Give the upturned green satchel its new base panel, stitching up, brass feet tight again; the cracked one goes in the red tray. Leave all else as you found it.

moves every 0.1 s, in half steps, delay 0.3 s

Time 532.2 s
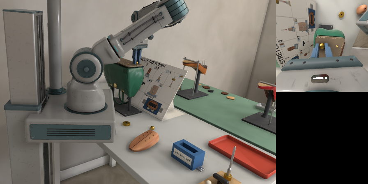C519 R502570572500600500442500419019e532497490

R498502501498378501500
R498502501498394501514e520546512
R500502500500478500511
R500504500500568500500e490476495
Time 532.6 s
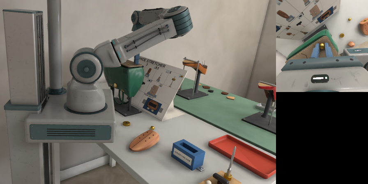C519 R502570572500600500528500404019e539508492

R499500498500614500500
R497498499500622500500e476452492
R500498500500622500500
R500500500502622499500e469450492
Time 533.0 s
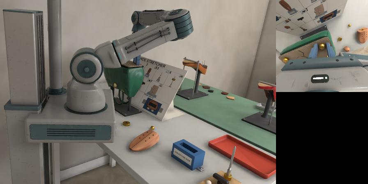C519 R502570572500600500525500403030e540510492

R500500500502622499500
R500500500501622502500e464450495
R500498500501622502500
R502498499500622500500e458450497
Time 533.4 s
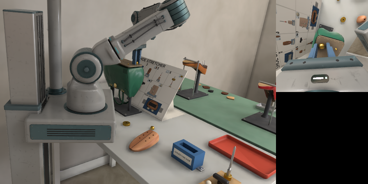C519 R502570572500600500450500414030e534500491

R499498498502622499500
R500500500502622499500e453454501
R500500500500622500500
R500498500501622502500e449460507
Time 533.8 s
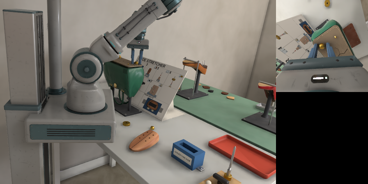C519 R502570572500600500401500485030e525489490

R500498500500622500500
R499498498500622500500e447466507
R500498500502622499500
R502500499502622499500e453474507
